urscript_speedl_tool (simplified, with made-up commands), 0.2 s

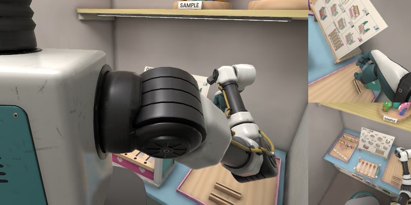R 294 368 747, -1 100 -5, -2 5 100, 22, tips 15 28 124, 24 65 125, 6 65 125, -10 40 66, -21 39 59. Base. Camera 601, 1 40 92, 100 -3 0

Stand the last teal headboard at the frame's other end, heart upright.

speedl(in_tool([-0.206, 0.052, 0.022, -0.05, 0.01, 0.75]), a=5)
rq_move(196)
set_thumb([0.000, 0.000, 0.000])
set_index([0.000, 0.000, 0.000])
set_middle([0.000, 0.000, 0.000])
set_ring([0.000, 0.000, 0.000])
set_little([0.000, 0.000, 0.000])
set_base([0.000, 0.000, 0.00])
